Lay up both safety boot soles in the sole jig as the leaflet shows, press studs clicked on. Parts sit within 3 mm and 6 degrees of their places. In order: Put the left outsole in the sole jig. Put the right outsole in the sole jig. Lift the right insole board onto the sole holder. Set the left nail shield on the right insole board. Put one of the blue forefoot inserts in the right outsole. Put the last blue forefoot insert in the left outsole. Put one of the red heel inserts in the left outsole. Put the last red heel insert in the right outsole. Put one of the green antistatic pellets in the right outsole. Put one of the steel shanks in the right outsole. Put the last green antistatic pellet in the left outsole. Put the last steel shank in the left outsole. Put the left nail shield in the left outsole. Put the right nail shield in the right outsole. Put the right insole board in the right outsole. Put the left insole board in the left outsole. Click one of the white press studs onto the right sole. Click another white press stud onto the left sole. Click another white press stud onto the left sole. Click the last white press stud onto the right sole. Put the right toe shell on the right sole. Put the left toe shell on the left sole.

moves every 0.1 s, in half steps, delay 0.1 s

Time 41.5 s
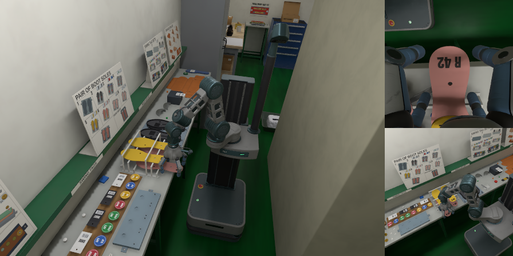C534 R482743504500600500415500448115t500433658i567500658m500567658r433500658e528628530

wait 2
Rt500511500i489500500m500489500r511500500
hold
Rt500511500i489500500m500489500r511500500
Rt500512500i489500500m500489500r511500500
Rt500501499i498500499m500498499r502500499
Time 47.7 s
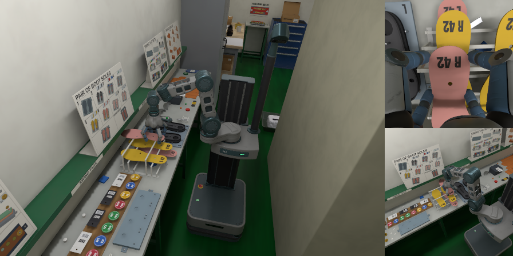C534 R452719543500600500415500448092t500445657i555500657m500555658r445500657e519628549

R502508498i492499499m502492499r507499500
R502510498i491499499m502492499r507499500
R504512500i491499499m502492499r507499500
R504510500500500502500i492499499m502492499r507499499
Ri492499499m502493499r506499499
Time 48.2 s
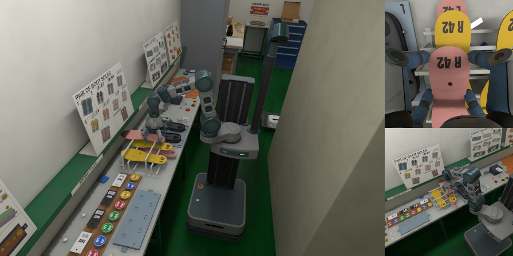C534 R453721543499600500415500448090t500445657i554500657m500555657r446500658e519628549

R500496500500500500500i492499499m502493499r506499499
Ri493499499m502493499r506499499
R498498500i493499499m502493499r506499499
Ri493499499m502493499r506499499
Ri493499499m502493499r506499499
Ri493499499m502493499r506499499
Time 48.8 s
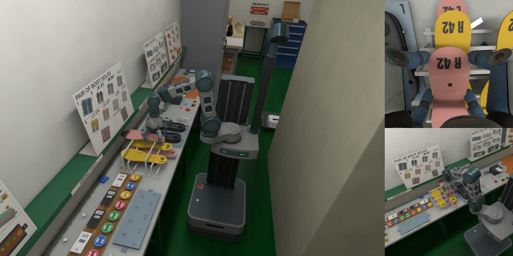C534 R452721543500600500415500448090t500445657i554500657m500555657r446500657e519628549

Rt500502500i496500500m501497500r503500500
Rt500500501i500500501m500500501r500500501
Rt500498500i502500500m500502500r498500500
Rt500496500i504500500m500504500r496500500
Rt500489499i510500499m500510499r490500499
Rt500490500i510500500m500510500r489500500
Rt500494500i507500500m500507500r493500500
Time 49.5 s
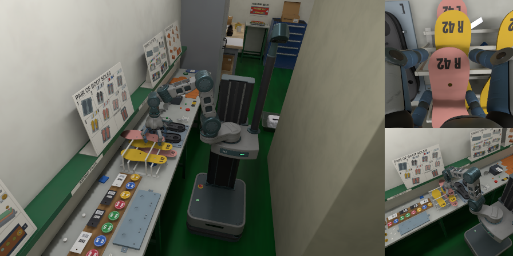C534 R452721543499600500415500448109t500435657i563500657m500563657r437500657e519628549

Rt500499500m500502500
R500492500
R500478500
R500470500
R502472500
